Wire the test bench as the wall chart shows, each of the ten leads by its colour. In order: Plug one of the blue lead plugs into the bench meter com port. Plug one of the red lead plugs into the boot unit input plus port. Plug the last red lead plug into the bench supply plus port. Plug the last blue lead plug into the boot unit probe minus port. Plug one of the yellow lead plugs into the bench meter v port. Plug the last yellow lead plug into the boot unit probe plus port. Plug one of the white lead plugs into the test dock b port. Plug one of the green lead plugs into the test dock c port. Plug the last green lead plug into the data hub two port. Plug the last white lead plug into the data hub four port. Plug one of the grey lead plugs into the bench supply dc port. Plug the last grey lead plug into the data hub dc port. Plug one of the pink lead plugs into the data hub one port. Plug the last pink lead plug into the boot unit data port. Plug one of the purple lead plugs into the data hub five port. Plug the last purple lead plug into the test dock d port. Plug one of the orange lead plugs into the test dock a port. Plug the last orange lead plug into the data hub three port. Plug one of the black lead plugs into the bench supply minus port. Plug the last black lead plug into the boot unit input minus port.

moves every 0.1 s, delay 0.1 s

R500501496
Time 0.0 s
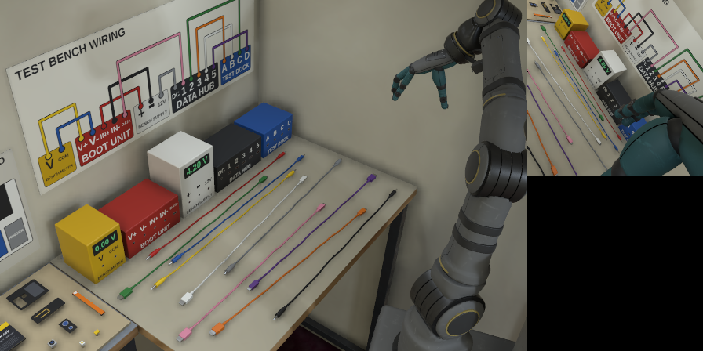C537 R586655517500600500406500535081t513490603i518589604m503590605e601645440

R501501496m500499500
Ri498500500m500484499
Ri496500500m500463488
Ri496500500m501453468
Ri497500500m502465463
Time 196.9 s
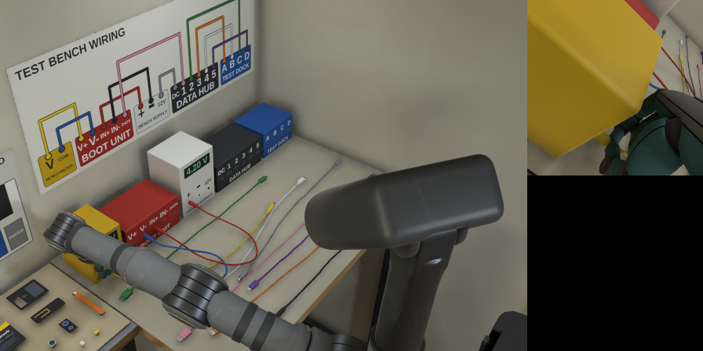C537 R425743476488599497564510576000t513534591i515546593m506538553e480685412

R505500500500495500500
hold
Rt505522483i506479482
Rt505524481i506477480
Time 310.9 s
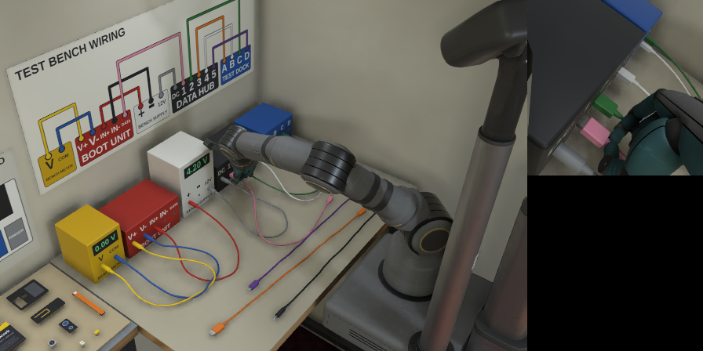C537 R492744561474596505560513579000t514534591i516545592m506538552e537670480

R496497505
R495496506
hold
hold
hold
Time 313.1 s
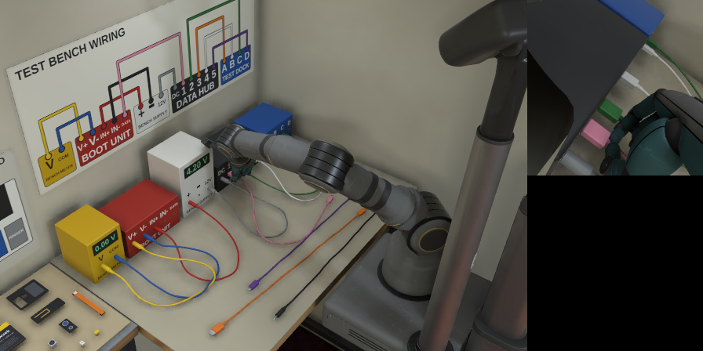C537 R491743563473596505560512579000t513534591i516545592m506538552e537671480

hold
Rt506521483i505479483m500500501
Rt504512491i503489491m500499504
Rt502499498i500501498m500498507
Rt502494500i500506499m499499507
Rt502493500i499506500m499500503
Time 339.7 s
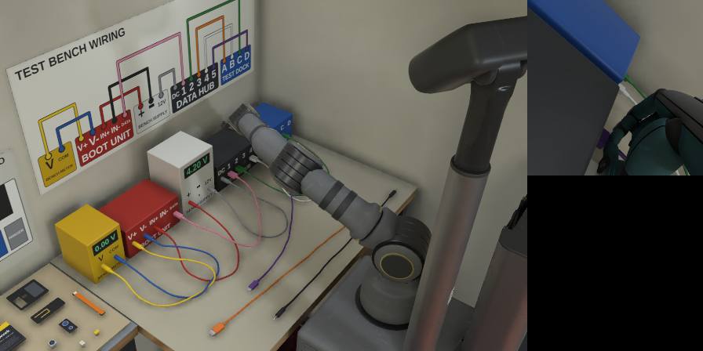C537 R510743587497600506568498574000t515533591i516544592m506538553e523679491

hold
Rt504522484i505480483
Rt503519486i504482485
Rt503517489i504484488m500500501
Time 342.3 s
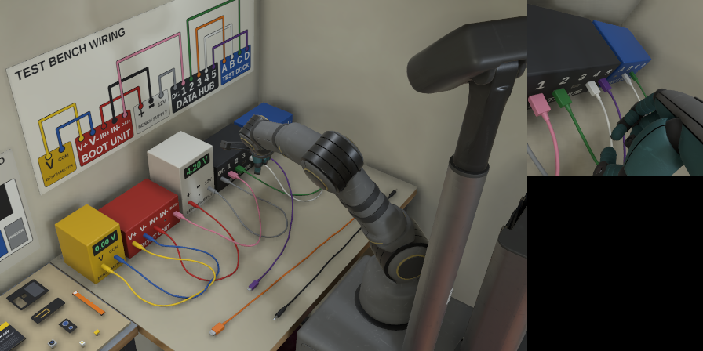C537 R505729552494600503524498597004t515528591i515551592m505537562e537655463

R478501411497464499500
R477504411497464499500
R477507411497464498500
R476509411497464499500
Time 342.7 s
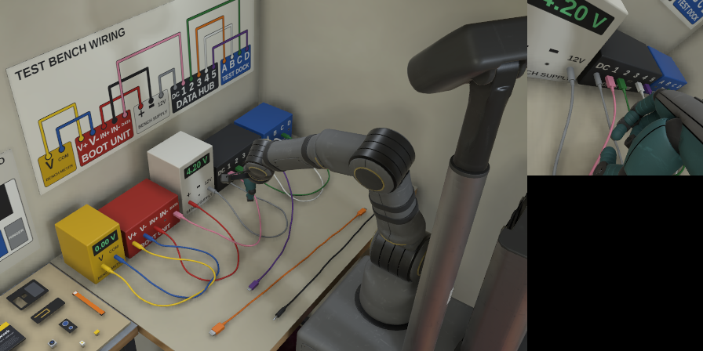C537 R498729525494600499487500599004t515528591i515551592m505537562e555647453

R476512412497464499500
R475513413497464499500
R474516414498464499500
R474518416498464499500
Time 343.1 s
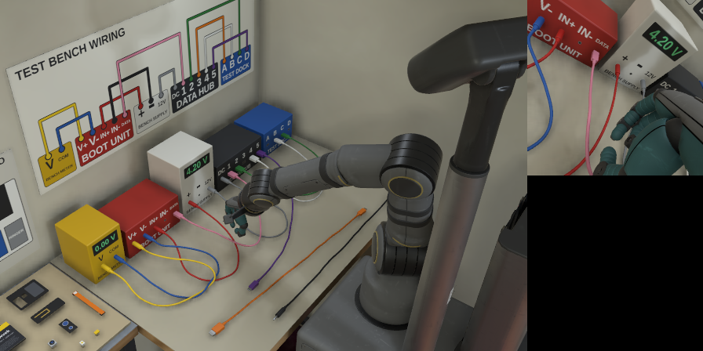C537 R491733498497600495451503587004t515528591i515551592m505537562e566645447

R476518424498468499500
R480516437498473499500
R486510458499482500500
R492505477499490500500
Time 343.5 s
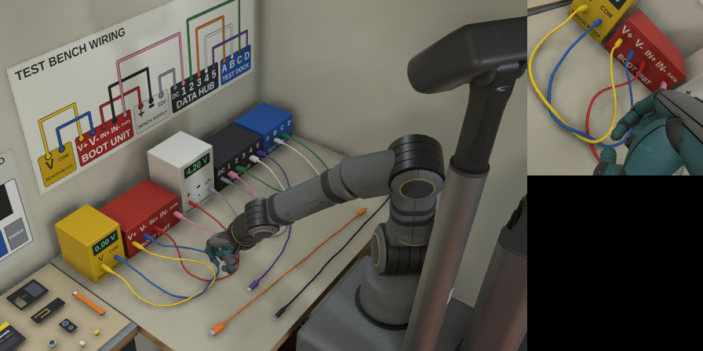C537 R485738475501600493426505567004t515528591i515551592m505537562e568645446

hold
hold
hold
hold
hold
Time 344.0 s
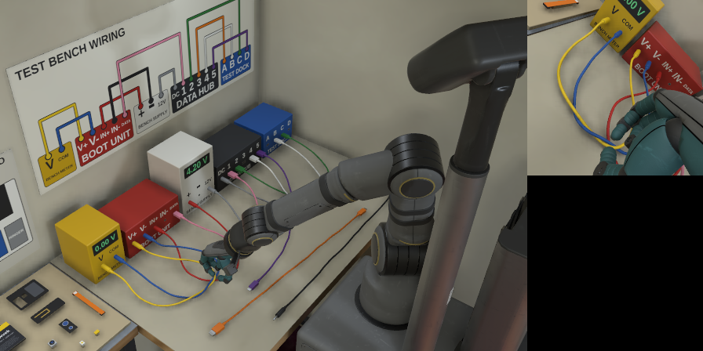C537 R483739471501600493422505562004t515528591i515551592m505537562e567645447

hold
R499500501
hold
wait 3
B498496500
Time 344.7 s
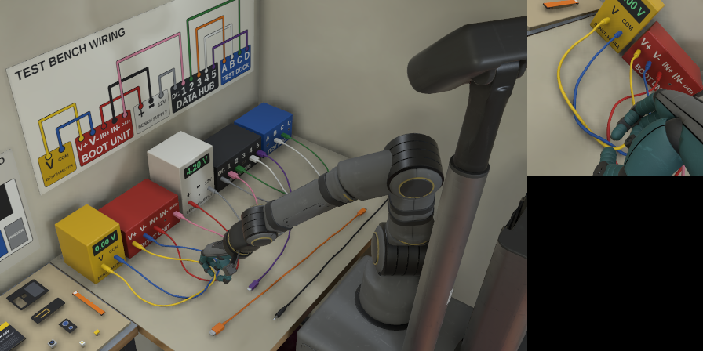C537 R483739471501600493422505562004t515528591i515551592m505537562e567645447

B492485500
R501499502 B485471500
B479459500
B476453499
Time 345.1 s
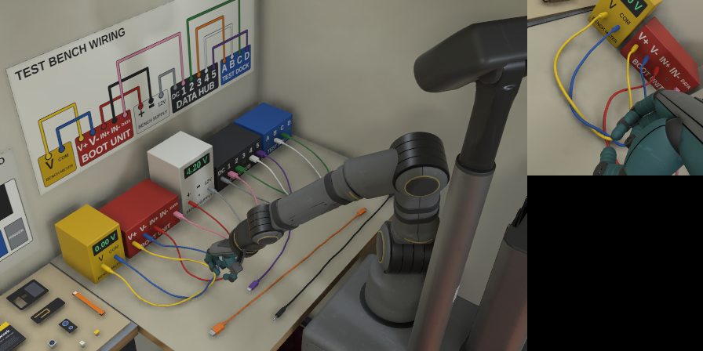C537 R490739475501600493422505562004t515528591i515551592m505537562e577645452

B476454499
B481463500
B488478500
hold
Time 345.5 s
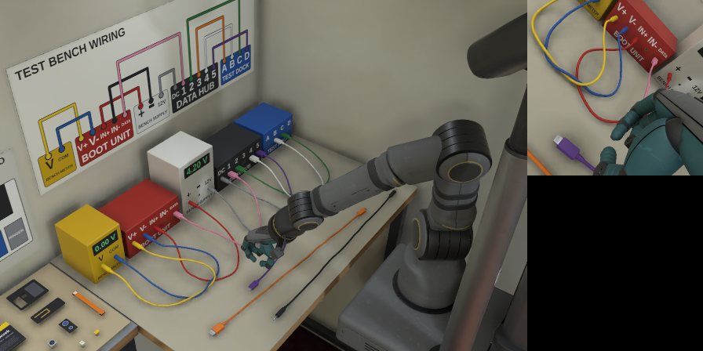C537 R508739483501600493422505562004t515528591i515551592m505537562e592645459

hold
hold
hold
hold
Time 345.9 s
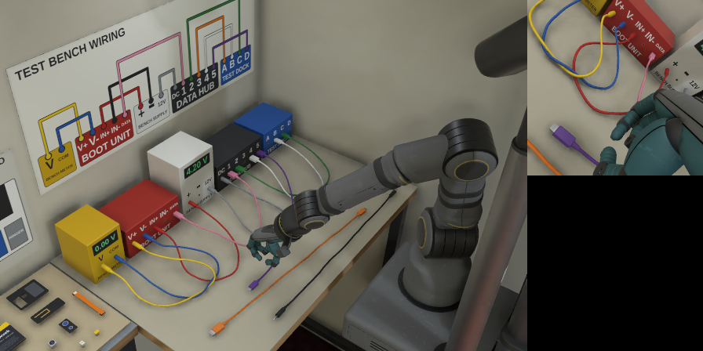C537 R508739483501600493422505562004t515528591i515551592m505537562e592645459

R498506499t500498500i500502500
R495513496500499500500
R493522494500498500500
R492528493
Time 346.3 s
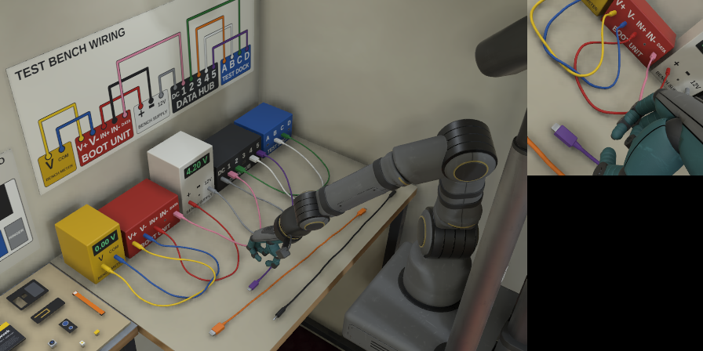C537 R508741483501600493422505562006t515526591i515553592m505537562e590646458

R493529494499498500500
R496526496
R498520499
R500515500
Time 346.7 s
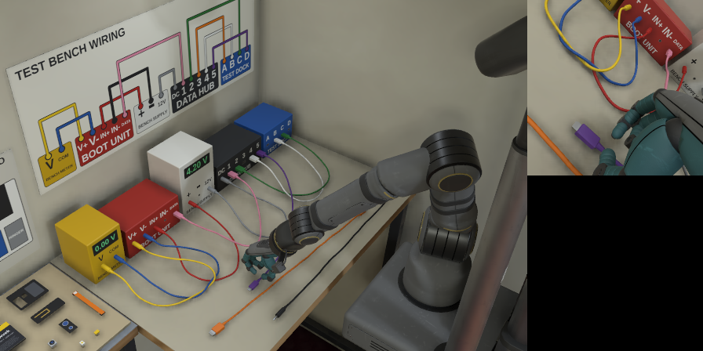C537 R506750481501600493421505561007t515526591i515553592m505537563e583649454

hold
hold
hold
hold
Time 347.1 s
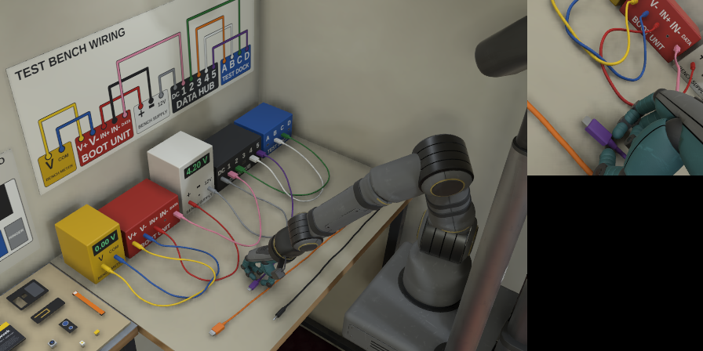C537 R506752480501600492420505560007t515526591i515553591m505537563e581650454

Rt500504500i500498501
Rt500506500i500496501
hold
R501502501i500496501
Rt500502500i500495501
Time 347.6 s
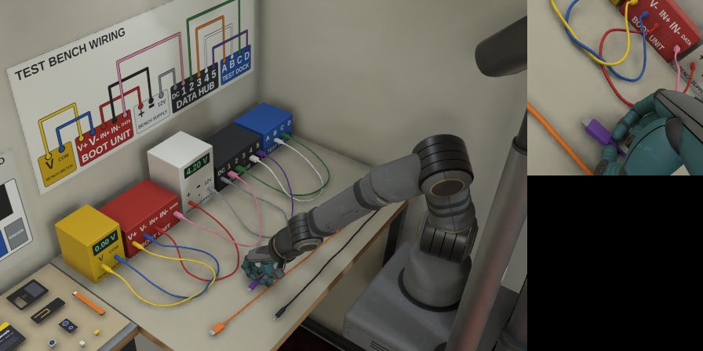C537 R505752480501600492420505560000t515531591i515550591m505537562e581650454

Rt500502500
Rt500503499
Rt501504497i501496498m500500499
Rt502514491i503487491m500500497
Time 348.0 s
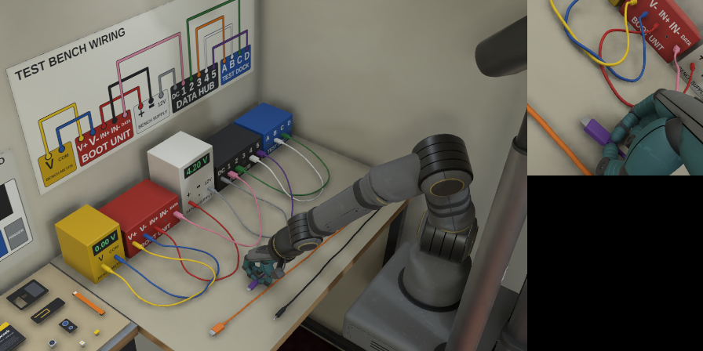C537 R505752481500600492420505560000t514532591i515547592m505537562e581650454

Rt504521485i505480485
Rt504522484i505480484m500500497
Rt504521485i505480485m500500497
Rt504521484
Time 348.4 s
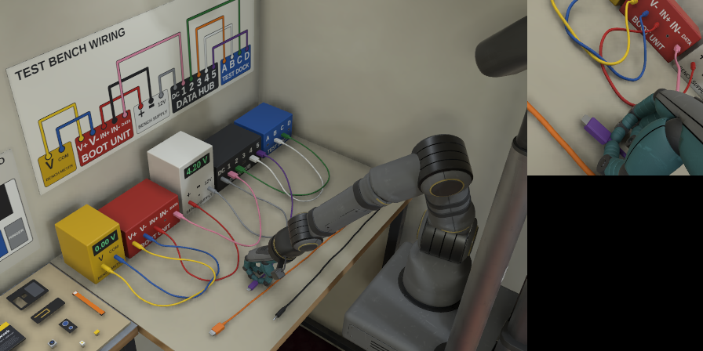C537 R505752481501600492420505560000t515534589i516545590m505537558e581650454

Rm500500497
R501500501i505480484
R501496501
R501490501m500500498
R503479505500502500500
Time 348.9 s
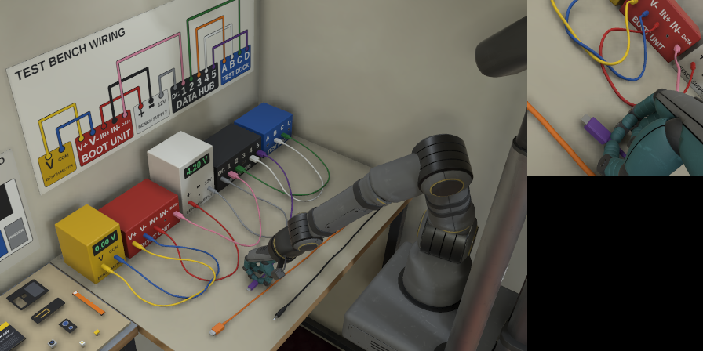C537 R506752481501600492420505560000t515534590i516545591m505537556e581650454

R506468512500504500500
R512458525500509500500m500501498
R518453537500513500500e537489512
R525451549500518500500e537494503
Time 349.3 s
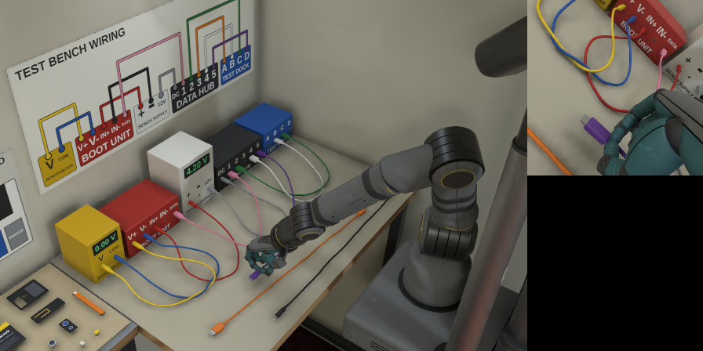C537 R507742484500600493423505564000t515534590i516545591m505537553e590646458

R529450557500521500500e533499491
R532452563500524500500e523505480
R534455567500525501500e512507478
R536463571500527501500e500506483
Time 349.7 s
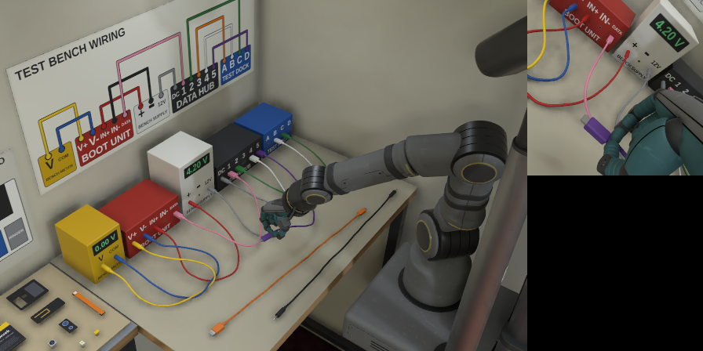C537 R514730499499600493436505577000t515534590i516545591m505538553e598646457

R538472574501528501500e491502494
R539484577501529500500e483499506
R539495577501529500500e478496517
R536504571501526500500e477495523
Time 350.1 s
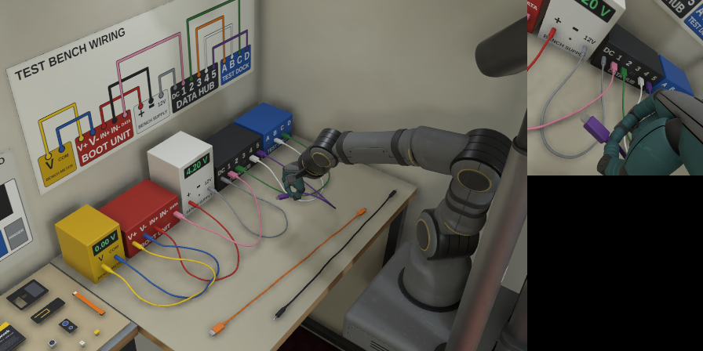C537 R526720523495600493464505593000t515534590i516545591m505538553e595646455

R531509561501522500500e480495526
R521509542501516500500e486497521
R512506524
R505502511
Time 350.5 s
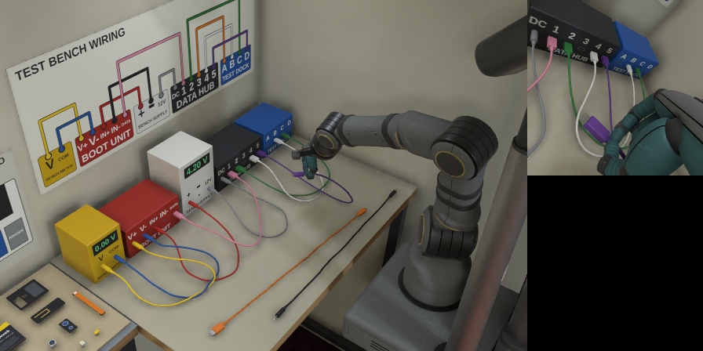C537 R535722541494600495486505599000t515534590i516545591m505538553e590645462

hold
hold
hold
hold
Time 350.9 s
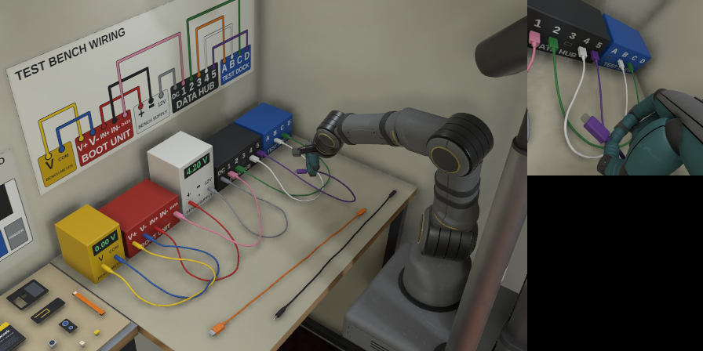C537 R536722543494600495488504599000t515534590i516545591m505538553e590645463

B506505500
B517513500
B528522500
B532525499
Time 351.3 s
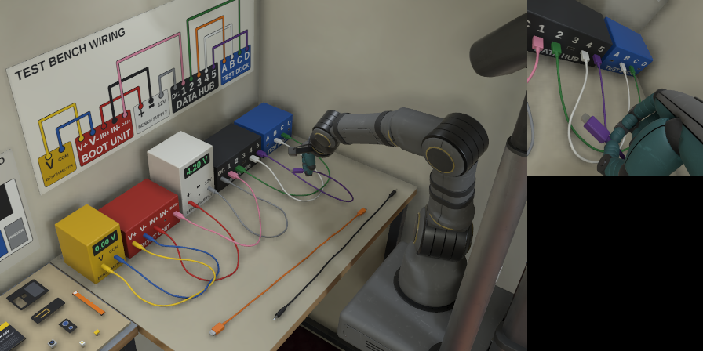C537 R529722543494600495488504599000t515534590i516545591m505538553e583645463

B527521499
B515511500
hold
hold
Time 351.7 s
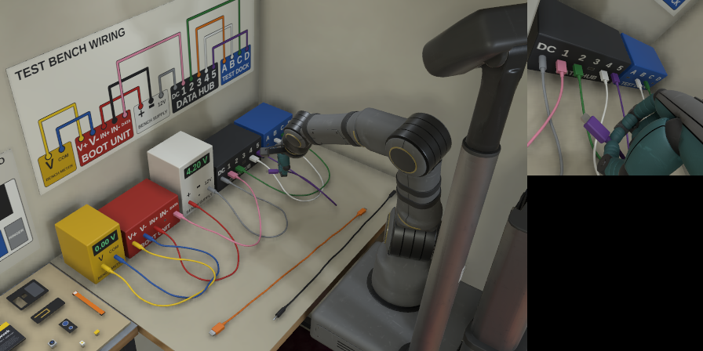C537 R519723542494600495488504599000t515534590i516545591m505538553e573645462

hold
hold
hold
hold
